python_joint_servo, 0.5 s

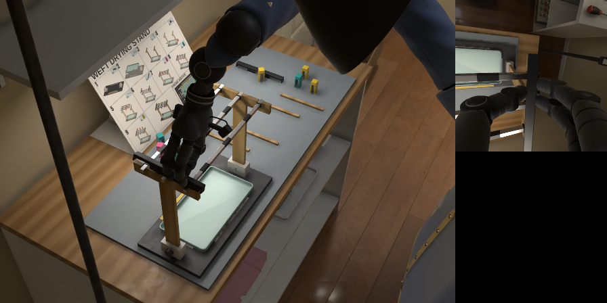R joints 129 20 -105 105 -55 28 102, 706 138 345, 10 34 -93, 8 93 35, 11, tips 0 -17 176, 15 16 177, -15 17 178. Torso joints 627. Base. Camera 248 908 1318, 29 -64 -71, -91 -41 0
arm.servo_j([2.246, 0.341, -1.841, 1.835, -0.967, 0.490, 1.778])
arm.gripper.move(0.011)
arm.move_thumb(0.000, -0.017, 0.176)
arm.move_index(0.015, 0.016, 0.177)
arm.move_middle(-0.015, 0.017, 0.178)
torso.move(0.627)
base.move(0.000, 0.000, 0.000)

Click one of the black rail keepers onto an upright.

arm.servo_j([2.245, 0.340, -1.844, 1.823, -0.969, 0.493, 1.766])
arm.gripper.move(0.000)
arm.move_thumb(0.000, 0.005, 0.165)
arm.move_index(0.015, -0.002, 0.170)
arm.move_middle(-0.015, -0.002, 0.170)
